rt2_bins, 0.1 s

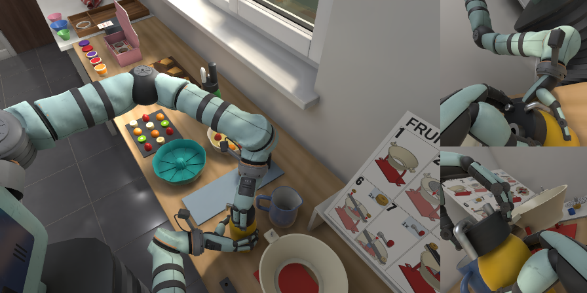R 485 126 896, 80 55 -25, 57 -82 0, 60, tips 13 4 104, 18 76 105, 4 77 104. L 483 122 969, 0 0 -100, 46 89 0, 52, tips 18 -4 105, 17 -69 105, 2 -68 105. Base. Camera 407 -190 1594, 8 65 -76, 98 -21 -7

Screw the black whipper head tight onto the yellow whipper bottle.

0 128 128 128 128 128 128 112 128 128 128 128 128 128 128 128 128 128 128 129 128 128 128 132 130 138 128 127 122 128 127 125 128 128 128 128
